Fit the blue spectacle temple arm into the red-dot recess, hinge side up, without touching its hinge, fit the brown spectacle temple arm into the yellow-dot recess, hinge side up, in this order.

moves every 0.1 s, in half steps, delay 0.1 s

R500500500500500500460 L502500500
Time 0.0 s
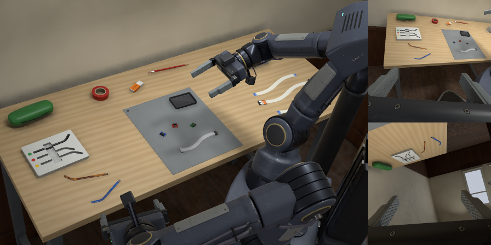C544 R544748542419539456542486410110e639684521 L500740417483556581594485530110e581683394

R482504483507498496460
R451510457517498490460
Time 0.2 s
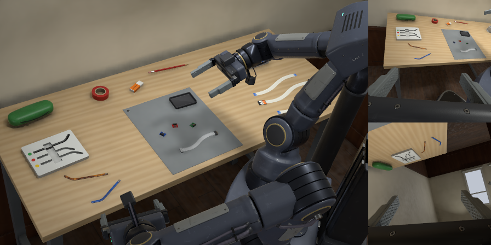C544 R543749541420541457542487410110e639684522 L500740417483556581594485530110e581683394

R434518440525496483500 L500498500
R436524441528496480460
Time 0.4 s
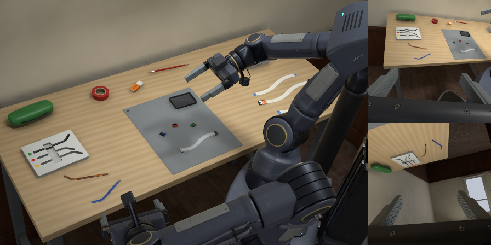C544 R535751535423550459543492410083e640684523 L500740417483556581594485530110e581683394

R439528446530494479460
R446530454530494481460
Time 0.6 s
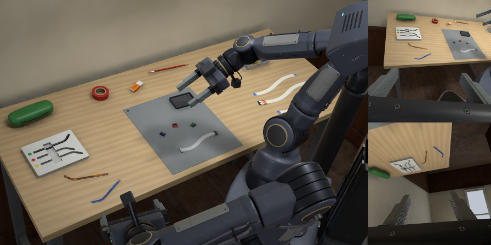C544 R528754529429560464545499410054e637684527 L500740417483556581594485530110e581683394

R451530457528494480470
R456528460528494480500
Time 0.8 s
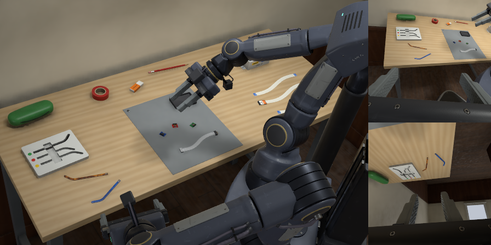C544 R523757524435569469547505412026e631683532 L500740417483556581594485530110e581683394

R461526466525492482500
R469520474520492484500
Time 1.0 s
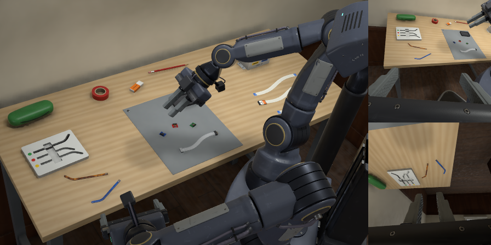C544 R519760520441576474550510414024e625683538 L500740417483556581594485530110e581683394

R473516477518494486500
R474516479515496487500
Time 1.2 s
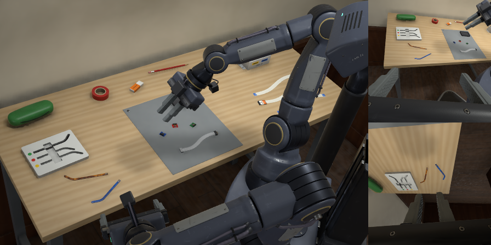C544 R515762517446581478553512416024e618685546 L500740417483556581594485530110e581683394

R473518477515496487500
R474520479517494488500e425516529
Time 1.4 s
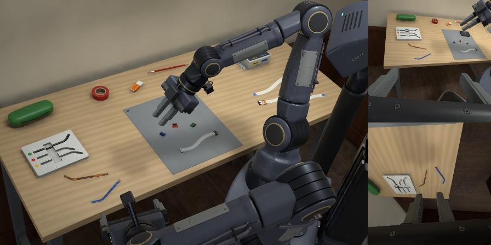C544 R512764514451585481556514418024e609688554 L500740417483556581594485530110e581683394

R476520480518494486500e429504495
R473522475518492484500e424498473
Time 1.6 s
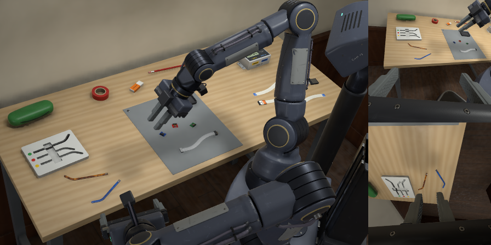C544 R509767512456589486558517421024e601689554 L500740417483556581594485530110e581683394

R470528472521490481500e414500464
R468532470522490477500e404508462
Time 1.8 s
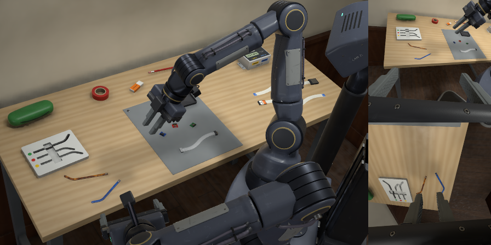C544 R506770509463592492563518424024e592689550 L500740417483556581594485530110e581683394

R465534467522490477500
R464538464523488475500
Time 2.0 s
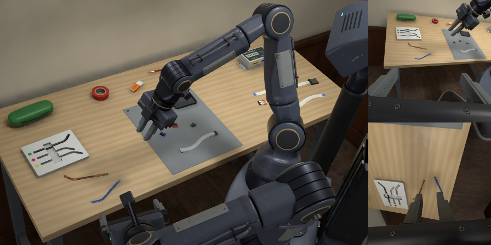C544 R502774505472596498567518428024e580691546 L500740417483556581594485530110e581683394

R465540467523486475500
R465544467523486473500
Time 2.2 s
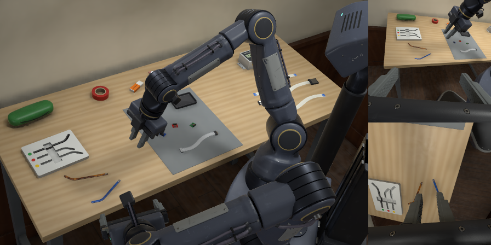C544 R497778502482598506573517433024e569695541 L500740417483556581594485530110e581683394

R465546467521488474500
R463550466519488474500
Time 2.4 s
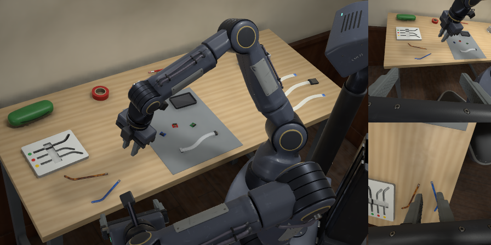C544 R493784498491599513577515438024e558700535 L500740417483556581594485530110e581683394

R463558466519488472500
R465566467519488472500
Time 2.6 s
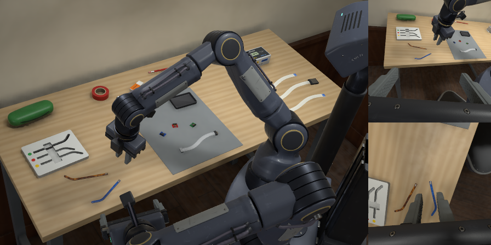C544 R489790494502598520581510443024e548708527 L500740417483556581594485530110e581683394

R468572471517488473500
R477572478514488477500
